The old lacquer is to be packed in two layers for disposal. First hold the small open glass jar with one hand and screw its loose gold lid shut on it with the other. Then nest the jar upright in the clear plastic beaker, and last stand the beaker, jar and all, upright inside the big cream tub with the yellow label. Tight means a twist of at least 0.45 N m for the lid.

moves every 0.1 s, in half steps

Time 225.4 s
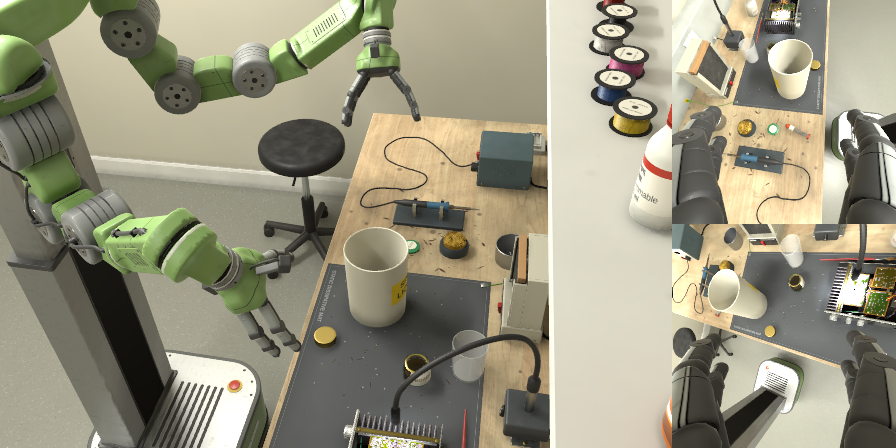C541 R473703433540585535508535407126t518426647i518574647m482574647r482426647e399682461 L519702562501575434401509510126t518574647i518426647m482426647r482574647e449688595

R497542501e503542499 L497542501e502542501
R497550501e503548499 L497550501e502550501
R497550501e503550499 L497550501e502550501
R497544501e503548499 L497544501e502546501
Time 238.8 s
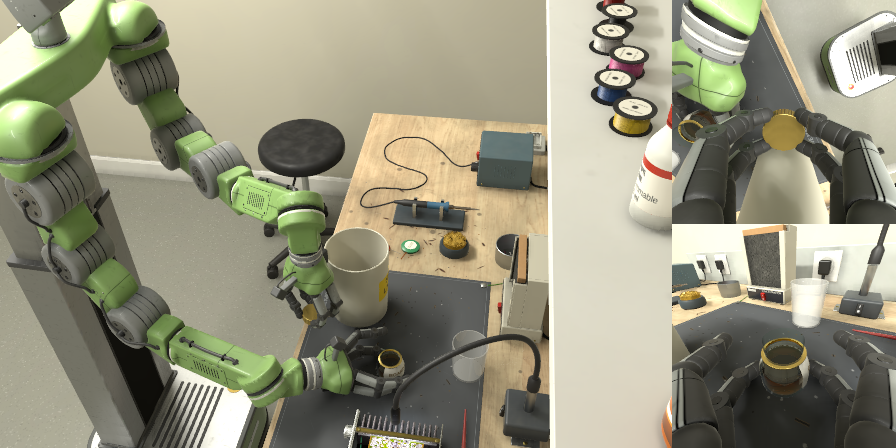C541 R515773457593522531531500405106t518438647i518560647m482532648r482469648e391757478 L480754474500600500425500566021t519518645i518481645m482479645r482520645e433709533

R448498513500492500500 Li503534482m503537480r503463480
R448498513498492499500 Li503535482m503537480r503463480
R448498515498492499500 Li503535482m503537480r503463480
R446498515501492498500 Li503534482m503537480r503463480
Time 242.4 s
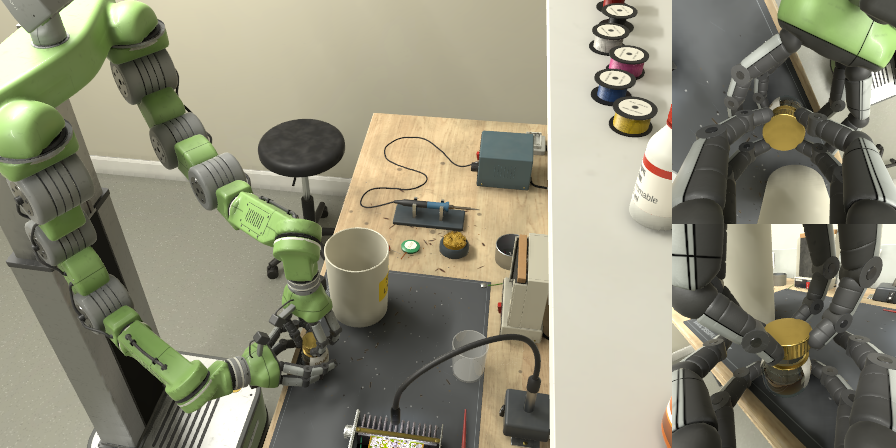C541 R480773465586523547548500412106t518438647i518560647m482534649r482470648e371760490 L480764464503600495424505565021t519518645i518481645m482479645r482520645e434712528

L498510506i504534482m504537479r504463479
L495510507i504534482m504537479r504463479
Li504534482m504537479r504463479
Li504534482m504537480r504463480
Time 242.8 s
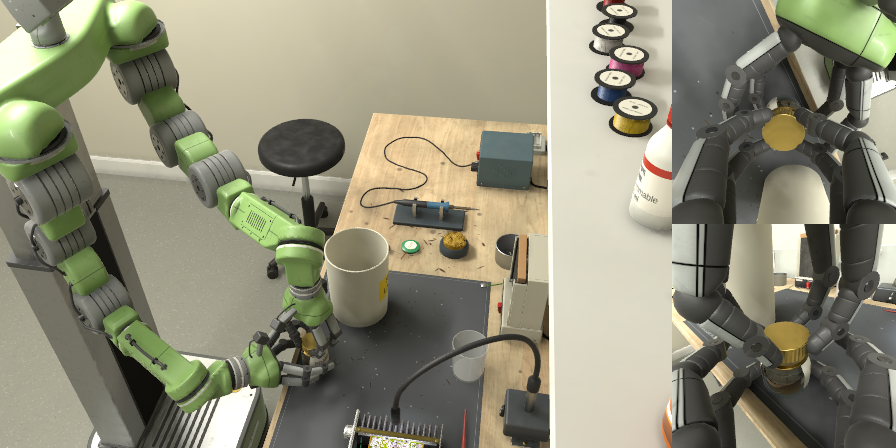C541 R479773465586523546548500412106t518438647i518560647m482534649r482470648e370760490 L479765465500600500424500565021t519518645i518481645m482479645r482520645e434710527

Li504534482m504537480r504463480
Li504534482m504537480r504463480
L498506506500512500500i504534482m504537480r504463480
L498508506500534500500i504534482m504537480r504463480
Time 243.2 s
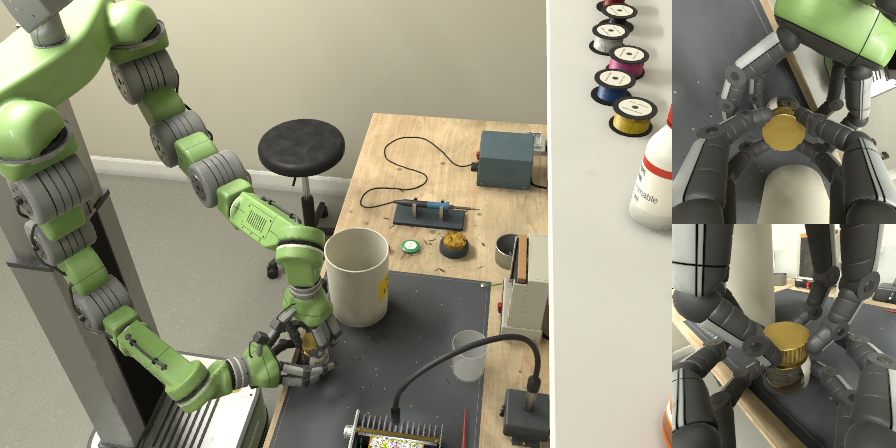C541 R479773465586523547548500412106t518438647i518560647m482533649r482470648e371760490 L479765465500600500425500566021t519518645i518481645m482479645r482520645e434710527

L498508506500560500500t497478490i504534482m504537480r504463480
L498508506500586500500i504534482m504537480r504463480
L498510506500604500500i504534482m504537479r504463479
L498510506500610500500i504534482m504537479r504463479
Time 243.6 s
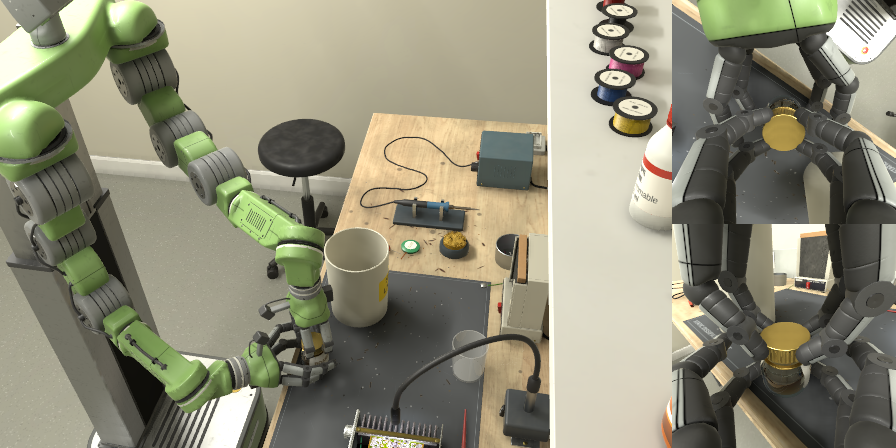C541 R479773465586523546548500412106t518438647i518560647m482533649r482470648e370760490 L479765465500600500475500597021t519518645i518481645m482479645r482520645e434709527

L498510506500610500500i504534482m504537479r504463479
L498512506500610500500i504534482m504537479r504463479
L498512506500610500500i505534482m504537479r504463479
L496512505499610502500i505534482m504537479r504463479e502504501
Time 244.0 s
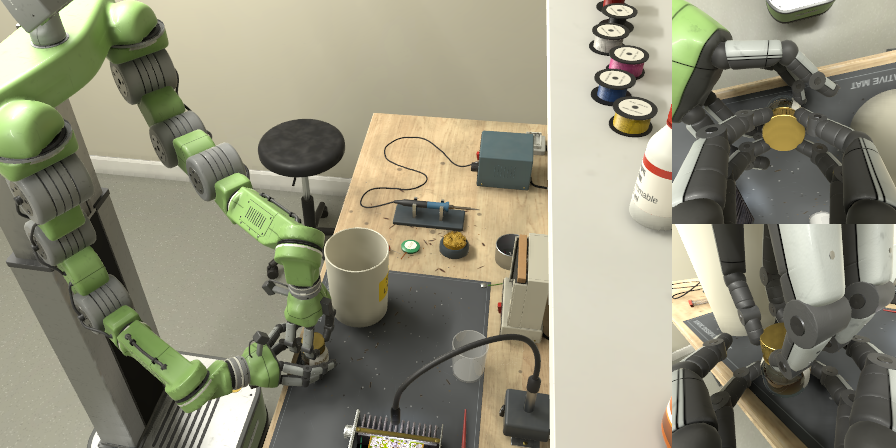C541 R479773465586523546548500412106t518438647i518560647m482533649r482470648e371760490 L479765465501600500553500585021t519518645i518481645m482479645r482520645e434706528

L496514505501610503500i505534482m504537479r504463479e502508501
L496514505502610501500i505534482m504537479r504463479e500510500
L496514505500610500500i505534482m504537479r504463479e499510502
L495514507500610500500i505534482m505537479r505463479e499510502
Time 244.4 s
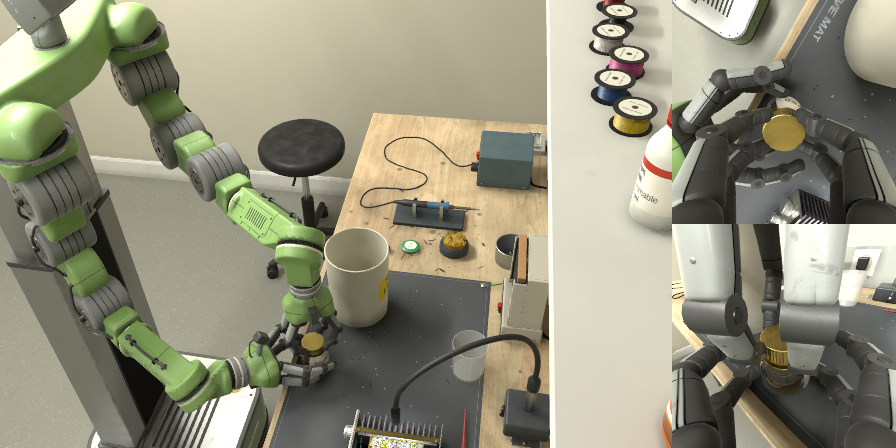C541 R479773465586523546548500412106t518438647i518560647m482533649r482470648e371760490 L479766465501600500598499521021t519518645i518481645m482479645r482520645e434707528

L495516507502610501500i505534482m505537479r505463479e500508500
L496516505502610501500i505534482m505537480r505463479e502508501
L495516507501610503500i505534482m505537480r505463479e502506501
L495518507501610503500i505534482m505537480r505463479e501508503
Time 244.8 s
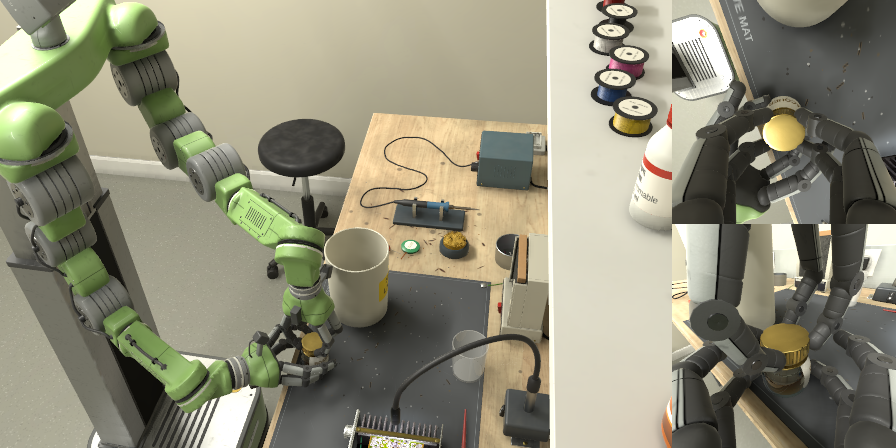C541 R479773465586523546548500412106t518438647i518560647m482533649r482470648e371760490 L480766465501600500588499453021t519518645i518481645m482479645r482520645e434707528

L495522507502610501500i505534482m505537479r505463479e499510502
L495528509502610501500i505534483m505537480r505463480e499514502
L495534509502610501500t499476488i500535481m500536481e499516502
L494540511504610501500e499518504
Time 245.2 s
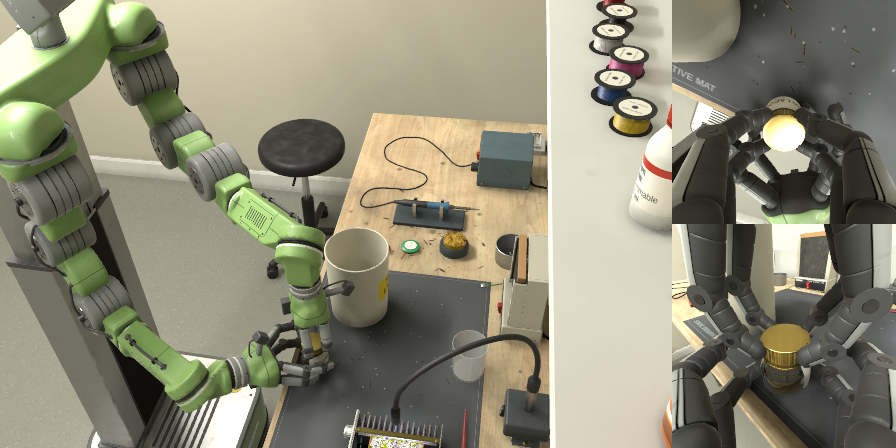C541 R479773465586522546548500412106t518438647i518560647m482534649r482470648e371760490 L480766465501600499518498402020t519518645i518481645m482480645r482520645e434707528

L494544511504610501500e497520503
L494544511504610501500e497522503
L494544511504602501500e496524505
L494544511504586501500e497520503
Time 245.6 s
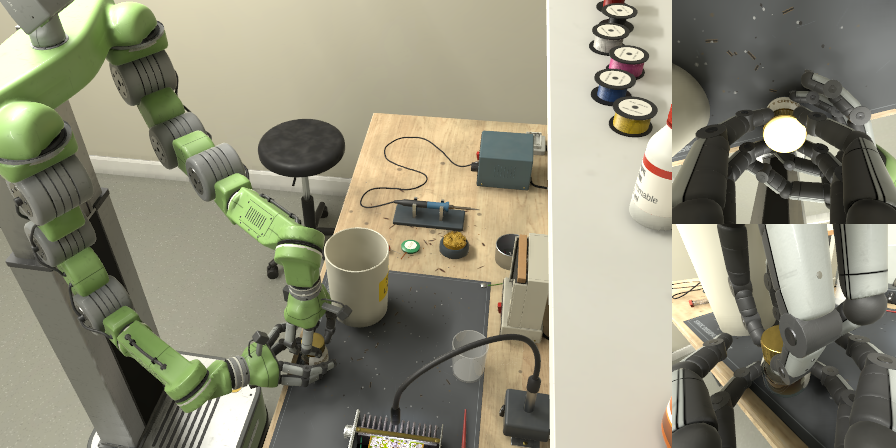C541 R479773465586522546548500412106t518438647i518560647m482534649r482470648e371760490 L480767465501600498444499417018t521516644i518482644m482481643r482520645e434707528

L494542511504564501500e497518501
R501500503 L494542511505542504500i500534483m500533485r500463481
L494542511505524504500
hold
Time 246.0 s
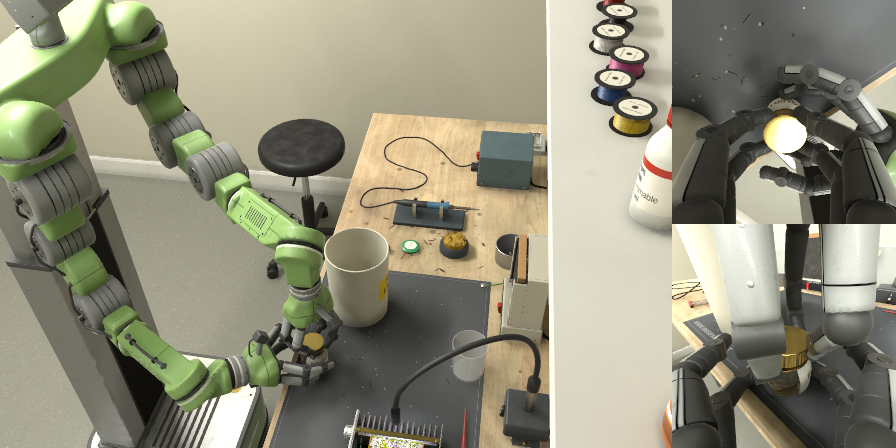C541 R479772466586522546547500412106t518438647i518560647m482533648r482470648e371760490 L480767465501600498421500438018t522516644i518482644m482482643r482521645e434707528

L494542511504508501500
hold
hold
R499500502m500494499r500505499 L495520507501502503500
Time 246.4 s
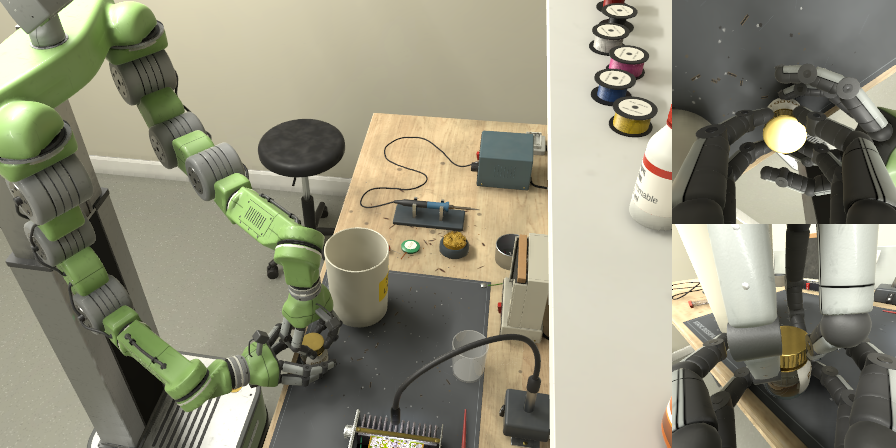C541 R479772466586522546547500412106t518438647i518560647m482533648r482470648e371760490 L480767465502600498420500439018t522516644i518482644m482482643r482521645e434707528

R499498504500498500500m500499500r500499500 L497502503500500500500
Rt500499500i500501500m500501500 L499500502500500500500
R495496502t500498500i500502500m500502500r500498500 Li500534482m500534483
R488494498t500497500i500503500m500502500r500498500
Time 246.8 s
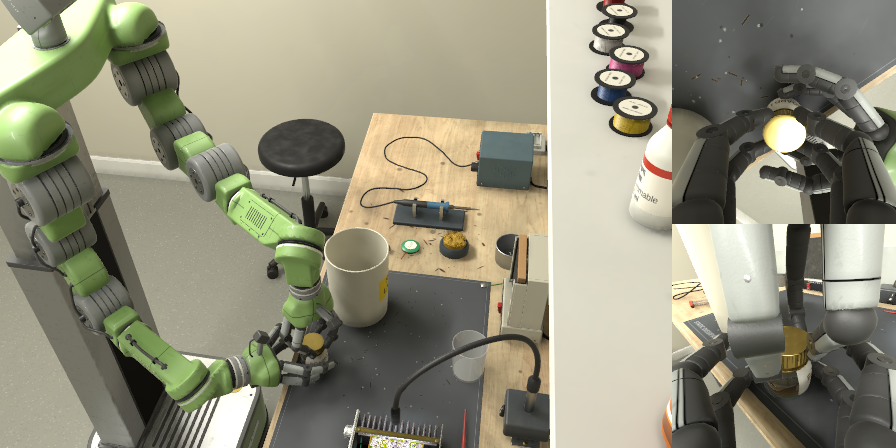C541 R479772466586522547548500412108t518437647i518561647m482535648r482469648e370760490 L480767465501600498421499439018t521516644i518482645m482481644r482520645e433707529

R476492491t500497500i500504500m500502500r500497500 L499500504
R456488480t500496500i500509500m500511499r500489499 L499490504
R443484471t500493499i500510499m500524497r500480498 L499474504e501496498
R450482467500502500500t500493499m500527498r500475498 L497446503e504486495
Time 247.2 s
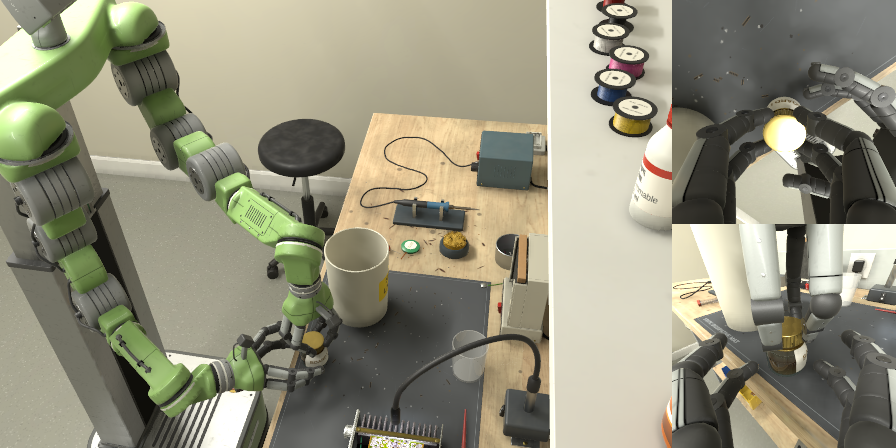C541 R473770462586522547548500412120t518432647i518568647m482542648r482462648e369760492 L480765465501600498421500439018t521516644i518482645m482481644r482520645e433707529

R473482469500504500500t500497500i500504500m500519499r500477499 L497422503
R521488478500508500500t500502500i500502500 L499402502
R564494487499510502500t500505501m500502500 L499398504499496497500
R591498495499512504500t500506500i500499500 L500410506494482494500
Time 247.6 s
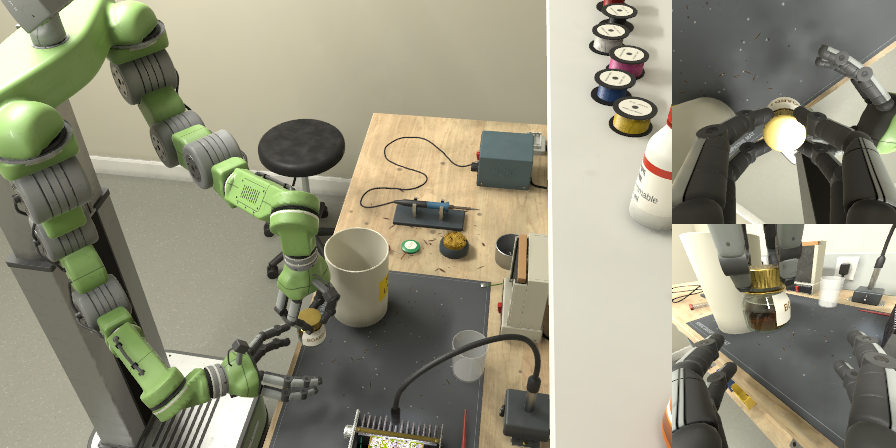C541 R475767456588522542543500410126t518430646i518574646m482565647r482436647e371759489 L479745465502600497421500438018t521516644i518482645m482481644r482520645e434698528

R603500497499514502500t500505500i500498500 L500432511487468489500
R607500498497514501500i500497500e523498483 L503456516476452485500e481552529
R606500500497514501500i500496500e554496468 L501474520466440481500e489544519
R606498500499514504500i500496500 L501486522461434484500
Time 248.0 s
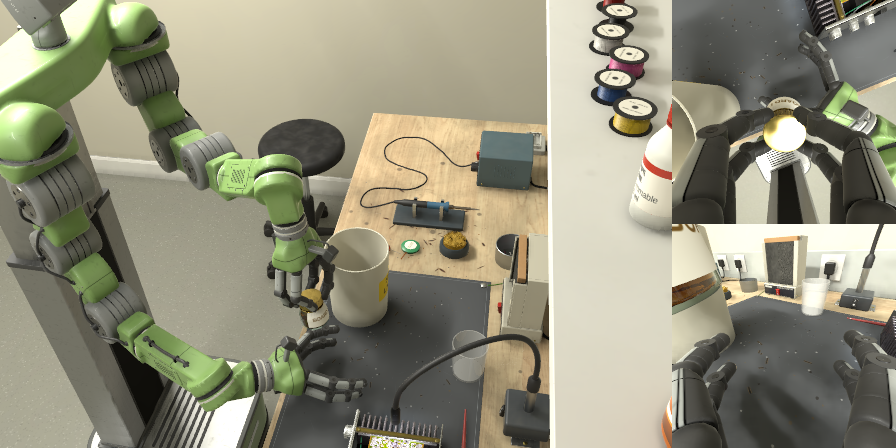C541 R497768454591524534535500406119t518435647i518570647m482565647r482436647e381758482 L481735467516597484446495416018t521516644i518482645m482481644r482520645e429704535

R609498499499514504500i500496500 L501488520454432486500
R608498496497514501500i500496500 L501492520451434489500
R605500497497514501500i500497500 L504490518450436492500
R596500499499514502500 L504490518446440497500
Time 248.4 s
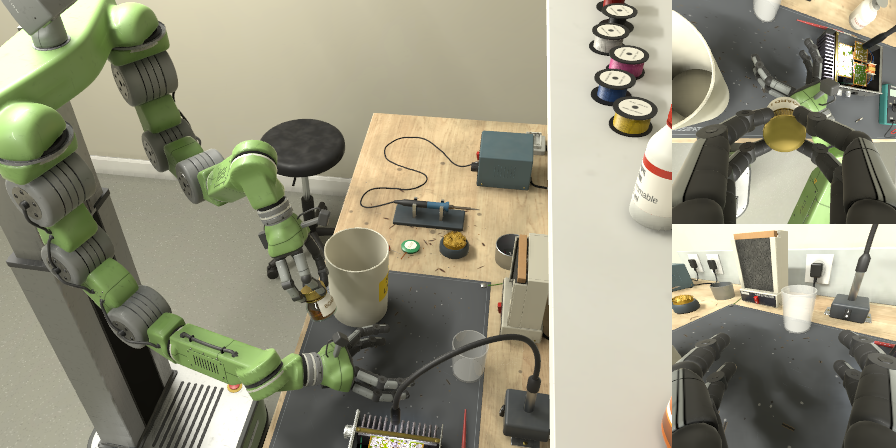C541 R520768453593526526527500404114t518436647i518565647m482565647r482436647e395755476 L482733470537585464489465407018t521516644i518482645m482481644r482520645e422723544

R583498500499512502500 L504488518441442500500
R559498502499510502500 L503488520437446503500
R535498502 L502488518437450505500
R516500504 L502490518439458505500
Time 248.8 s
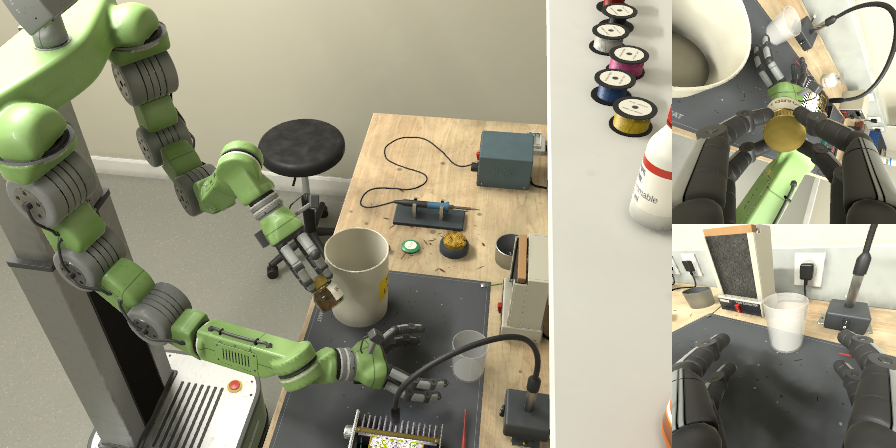C541 R533768453594527520521501402113t518436647i518565647m482565647r482436647e405751474 L484730473552569449520432429018t521516644i518482645m482481644r482520645e415738554

R504498501498502499500 L502492513447466506500
L500494511459478507500
L500496506475488504500
L501498504489494502500m499535482
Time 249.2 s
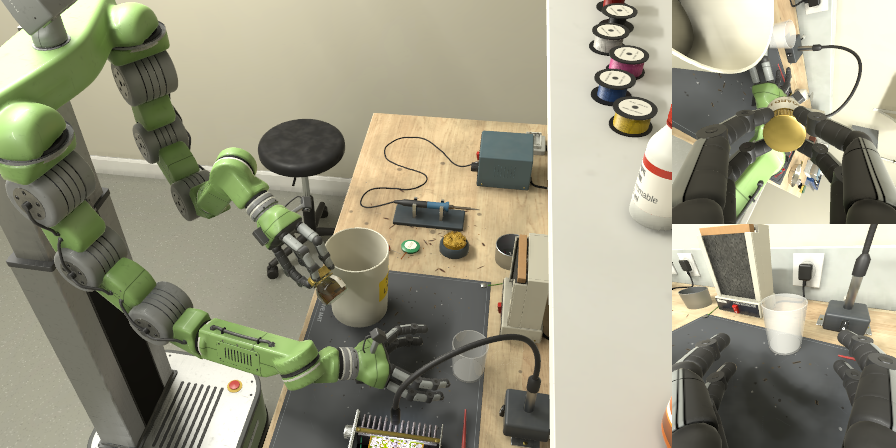C541 R535768452594527519520500402113t518436647i518565647m482565647r482436647e406750474 L485729475562551440536414464018t521516644i518482645m482481644r482520645e411746560

hold
hold
hold
hold
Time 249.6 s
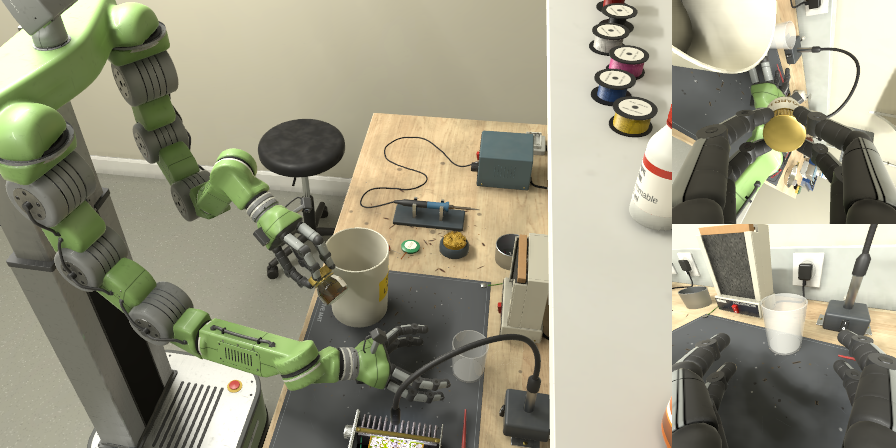C541 R535769452594527519520500402113t518436647i518565647m482565647r482436647e406750474 L485729475562550440537414465018t521516644i518482645m482481644r482520645e411747560

R505498504t500502500i500498500m500497500r500502500
R515502505t500508500i500492500m500492500r500508500
R531508509499500502500t500511500i500489500m500488500r500511500
R545512512t500509500i500489500m500488500r500511500
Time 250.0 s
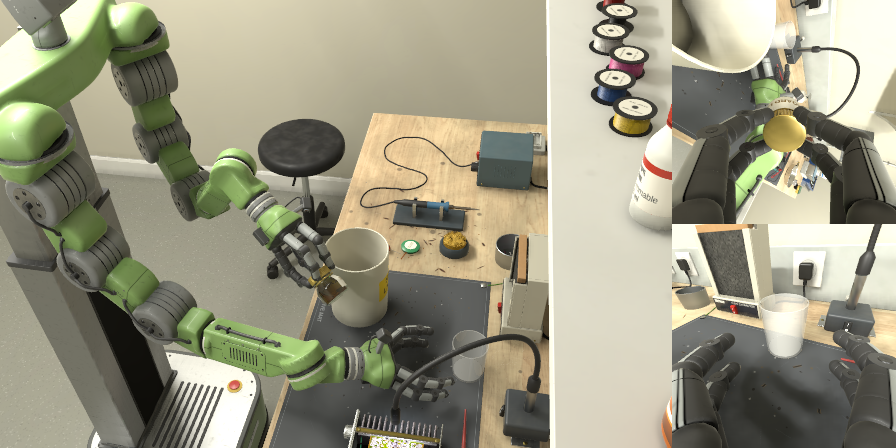C541 R538770453594527519520500402099t518443647i518558647m482558647r482443647e409749474 L485729475562551440536414465018t521516644i518482645m482481644r482520645e411747560

R551510512t500506500i500489500m500489500r500510500
R551508512500502500500t500504500i500496500m500495500r500504500
R545504512t500505500i500496500m500497500r500504500
R533500510t500498500i500495500m500495500r500505500 L497496503
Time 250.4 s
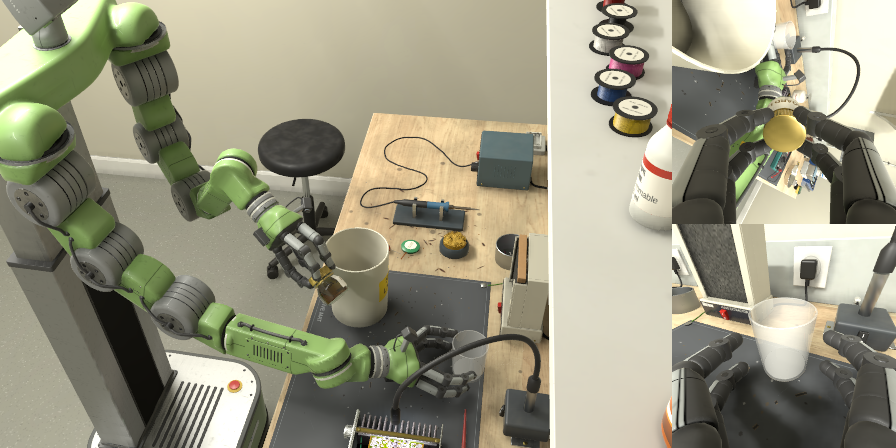C541 R550772455594527519519500402083t518450647i518549647m482548647r482451647e419744472 L485729475562551440537414465018t521516644i518482645m482481644r482520645e411747560

R521498507t500502501i500488500m500488500r500512500
R511498504t500502500i500499500m500499500r500501500
Rt500505500i500498500m500499500r500502500
R499498502t500502500i500505500m500506500r500495500
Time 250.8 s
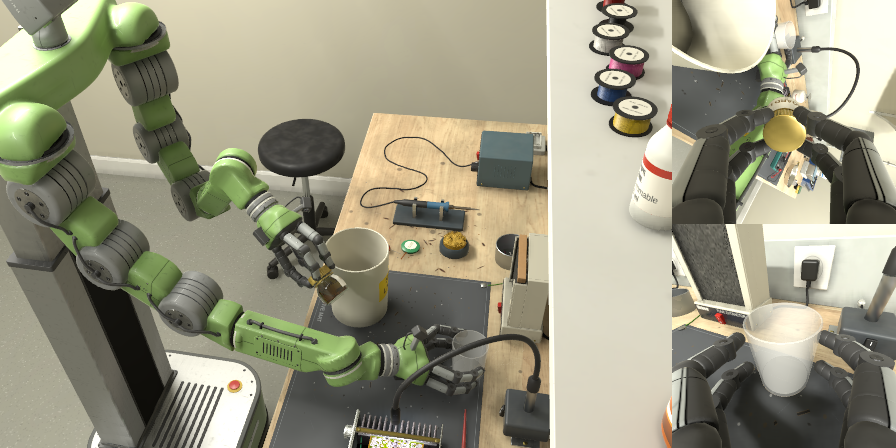C541 R553772456594528518519500402075t518452647i518543647m482542647r482457647e423741472 L485728475562551440536414465018t521516644i518482645m482481644r482520645e411747560

hold
hold
hold
hold
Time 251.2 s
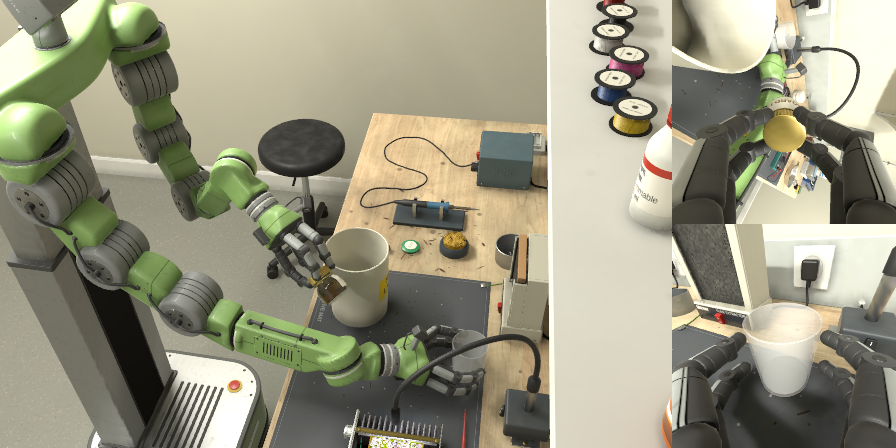C541 R553772456594528518519500402077t518453647i518546647m482547647r482453647e423741472 L485728475562551440536414465018t521516644i518482645m482481644r482520645e411747560

R497496503
hold
hold
hold
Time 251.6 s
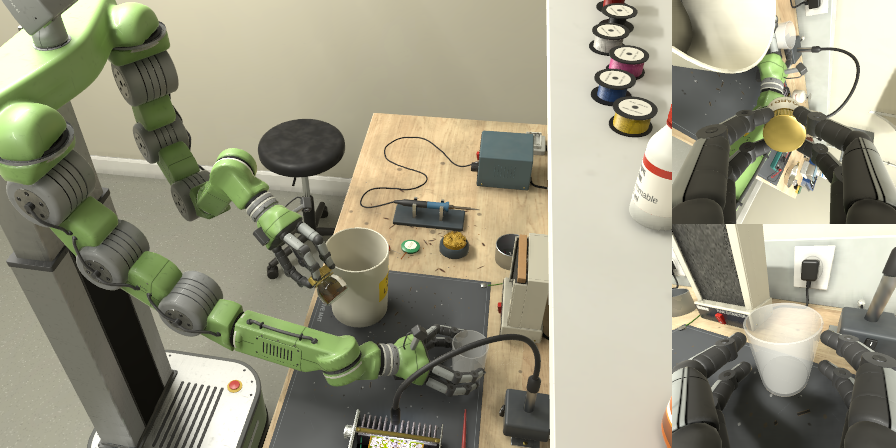C541 R553772456594528518519500402078t518453647i518546647m482547647r482453647e422741472 L485728475562551440536414465018t521516644i518482645m482481644r482520645e411747560

Rt500505500i500496500m500495500r500504500
hold
Ri500496500m500495500r500504500
Rt500504500i500495500m500495500r500505500 Li499534482m499535482r499463481
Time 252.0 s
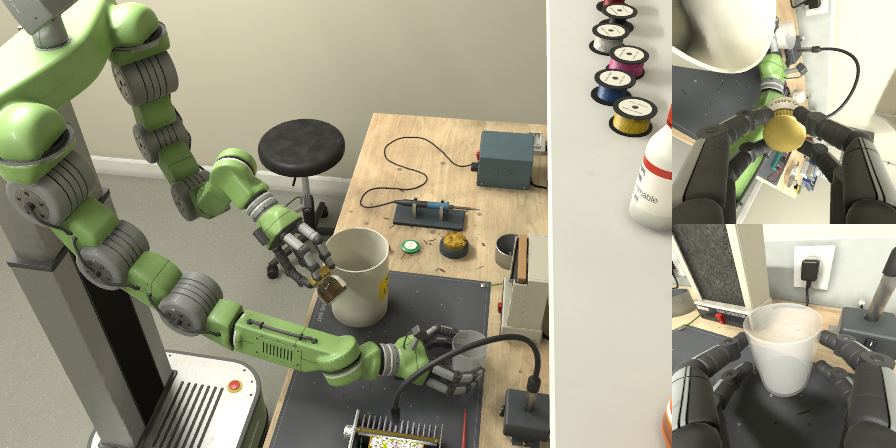C541 R553772456594528518519500402070t518458647i518543647m482543647r482457647e422741472 L485728475562551440536414465018t521516644i518482645m482481644r482520645e411747560

Rt500504500i500495500m500495500r500505500 Li499534482m499535482r499463481
Rt500504500i500495500m500495500r500505500 Li499534482m499535482r499463481
Rt500505500i500495500m500495500r500505500 Li499534482m499535482r499463481
Rt500501500i500500499m500495500r500505500 Li499534482m499535482r499463481
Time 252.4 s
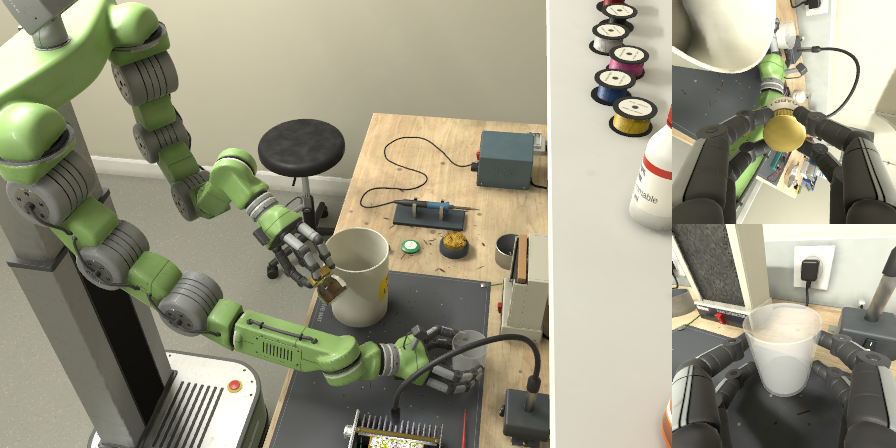C541 R553772456594528518519500402062t518461647i518539647m482538647r482462647e422741472 L485728475562551440536414465018t521516644i518482645m482481644r482520645e411747560

Rm500499500r500505500 Lt498478490i499534482m499535482r499463481
Rt500504499i500494499m500495499r500505499 Li499534482m499535481r499463480
Rt500509498i500486498m500488498r500510498 Li499534482m499535481r499463480
Rt500513497i500480497m500481496r500517496 Lt497478489i499534482m499535481r499463480
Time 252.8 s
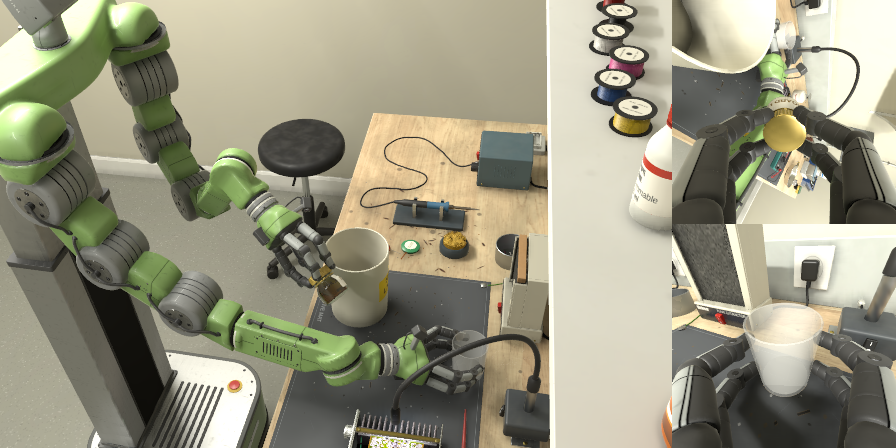C541 R553772456594528518519500402061t518462647i518539646m482537647r482464647e422741472 L485728475562551440536414465018t522516644i518482645m482481644r482520645e411747560

R497490503t500513498 Li499534482m499535481r499463480
R497480503 Li499534482m499535481r499463480
R490462503496498499500 Li499534482m499535481r499463480
R478446501491492497500 Li499534482m499535481r499463480
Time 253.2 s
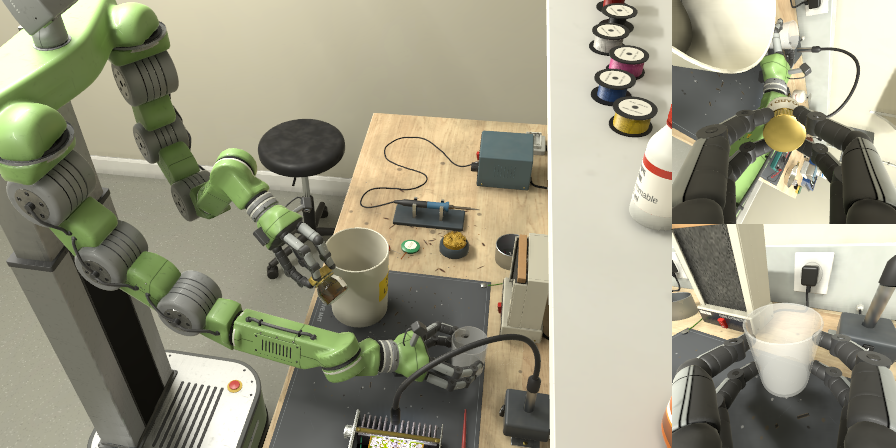C541 R553769456594528518519500402059t518463647i518538646m482536646r482465646e421742472 L485729475562551440536414465018t521516644i518482645m482481644r482520645e411747560

R451442499476484489500 Li499534482m499535481r499463480
R420448499458474481500 Li499534482m499535481r499463480
R396456499446466472500 Li499534482m499535481r499463480
R390456499444464467500 Li499534482m499535481r499463480
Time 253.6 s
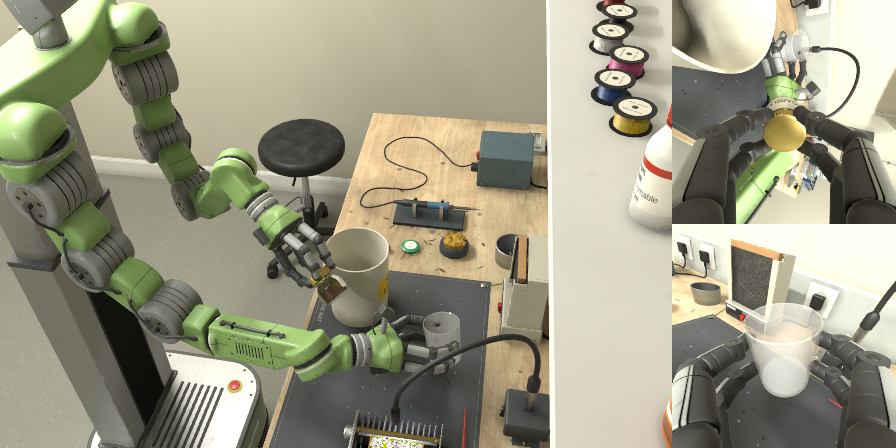C541 R537757455594522528533470411059t518463647i518538646m482536646r482465646e409748472 L485728475562551440536414465018t521516644i518482645m482481644r482520645e411747560

R392458499443464464500 Li499534482m499535481r499463480
R394458500443466463500 Li499534482m499535481r499463480
R398462499447470464500 Li499534482m499535481r499463480
R409466499455474465500 Li499534482m499535481r499463480
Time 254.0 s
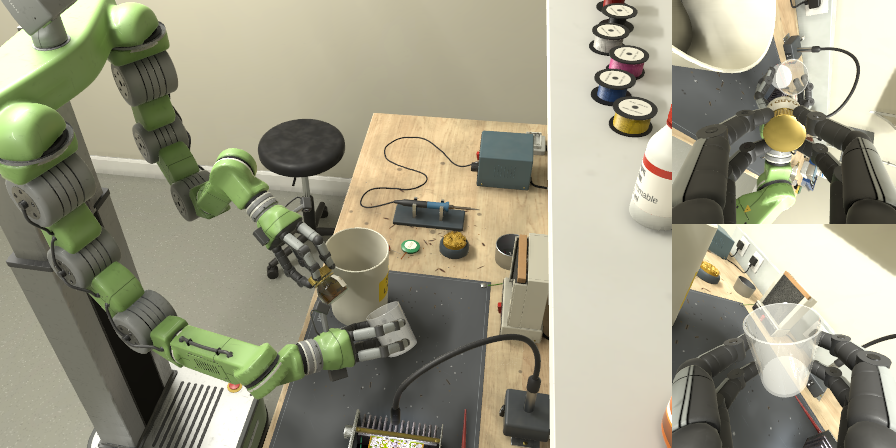C541 R517749455590514540539433436059t518463647i518538646m482536646r482465646e396755473 L485728475562551440536414465018t521516644i518482645m482481644r482520645e411747560

R430470500464478470500 L499498504499500497500i499534482m499535481r499463480
R453480502476486479500 Li499534482m499535481r499463480
R473488503487492489500 Li499534482m499535481r499463480
R489494502 Li499534482m499535481r499463480
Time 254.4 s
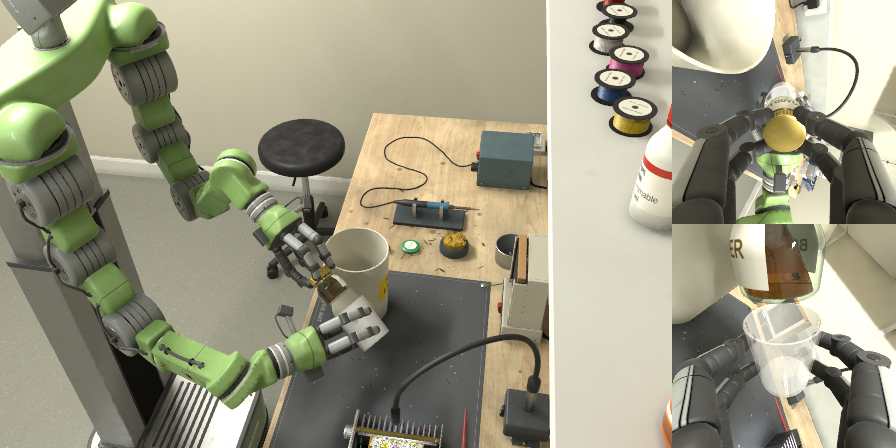C541 R504744455587508549531414459059t518463647i518538646m482536646r482465646e391756473 L485729475562550440536413465018t521516644i518482645m482481644r482520645e411747560

R497496503499498497500 Li499534482m499535481r499463480
R499498502 Li499534482m499535481r499463480
Li499534482m499535481r499463480
Li499534482m499535481r499463480
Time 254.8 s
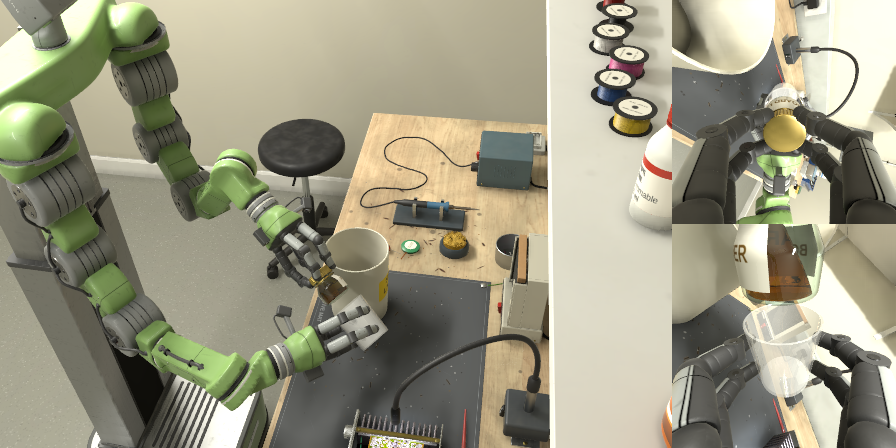C541 R503744455587508549530414460059t518463647i518538646m482536646r482465646e392756473 L485729475562550440536413465018t521516644i518482645m482481644r482520645e411747560

Li499534482m499535481r499463480
L497498501i499534482m499535481r499463480
Li499534482m499535481r499463480
L497498503i499534482m499535481r499463480
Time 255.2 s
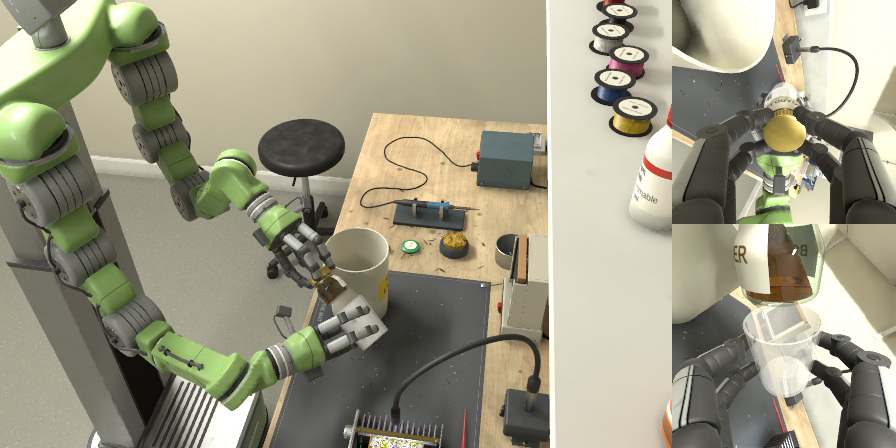C541 R503744455587507549530414460059t518463647i518538646m482536646r482465646e392756473 L485729474562550440536413465018t521516644i518482645m482481644r482520645e411747560

Li499534482m499535481r499463480
Li499534482m499535481r499463480
Li499534482m499535481r499463480
L502498501i499534482m499535481r499463480
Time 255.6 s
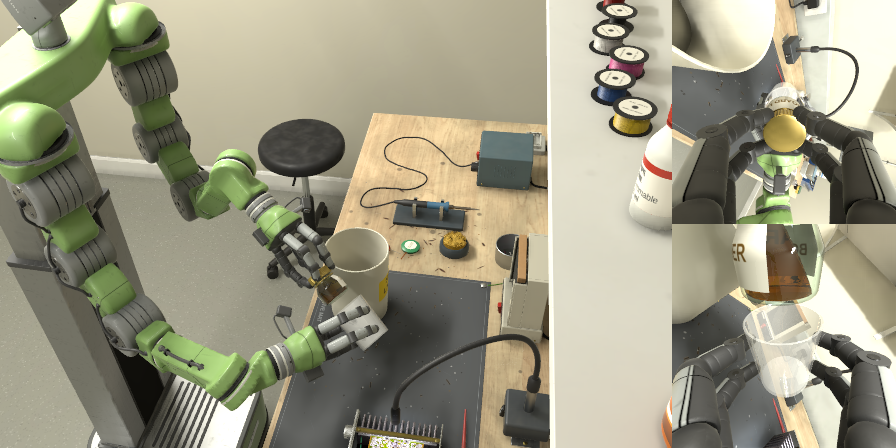C541 R503744455587507550530414460059t518463647i518538646m482536646r482465646e392756473 L485729475562550440536413465018t521516644i518482645m482481644r482520645e411747560

L506502496i499534482m499535481r499463480
L510506489i498533482m499535481r499463480
L516512485i498533482m499535481r499463480
L519514481i498533482m499535481r498463480
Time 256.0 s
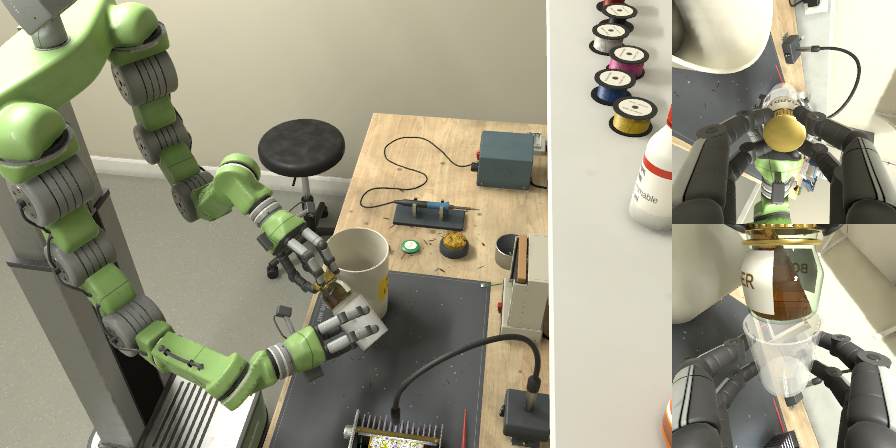C541 R503744455587507549530414460059t518463647i518538646m482536646r482465646e392756473 L487730472562550440536413465018t521516644i518482644m482481644r482520645e412747559

L522518480i498533482m499535481r498463480
L519516481i498533483m499535482r498463480
L516516485i498533483m499535482r498463480
L515512488i498533482m498535481r498463480
